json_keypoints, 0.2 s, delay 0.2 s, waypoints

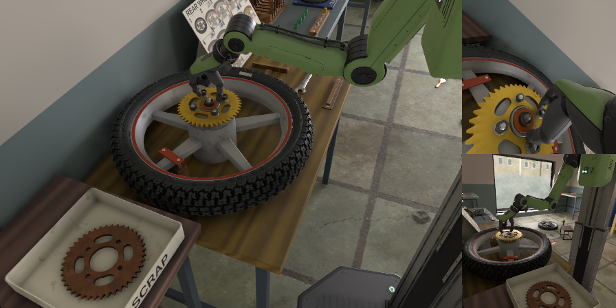R 556 -278 178, -2 -9 -100, 97 -23 0, 29, tips 18 15 125, 17 75 126, 6 44 74, -10 40 66. Base. Camera 288 534 777, 19 -69 -70, -98 -20 -6
{"arm": {"points": [558.7, -267.1, 297.5, 532.6, -272.8, 178.0, 580.4, -284.0, 178.2], "thumb": [17.6, 15.2, 124.6], "index": [16.5, 75.1, 125.6], "middle": [6.4, 43.5, 74.2], "ring": [-9.8, 39.9, 66.0]}, "base": [0.0, 0.0, 0.000]}

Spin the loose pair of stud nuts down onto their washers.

{"arm": {"points": [550.0, -288.1, 296.2, 521.6, -300.2, 177.5, 570.7, -311.8, 177.6], "thumb": [15.6, 16.3, 124.4], "index": [14.9, 79.6, 125.5], "middle": [6.4, 43.5, 74.3], "ring": [-9.8, 39.9, 66.1]}, "base": [0.1, 0.0, -0.001]}
